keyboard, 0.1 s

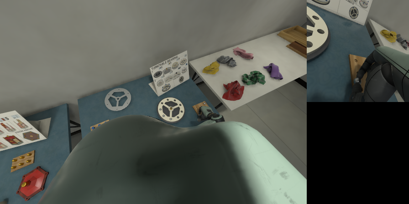R 414 864 319, 1 100 0, 15 0 99, 5, tips 22 37 128, 24 70 131, 8 53 81, -14 49 72. Base. Camera 1678, 0 89 46, 100 0 0

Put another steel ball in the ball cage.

> a21 r2 s1 e2 x5 middle 0 0 -1 ring 0 0 -1
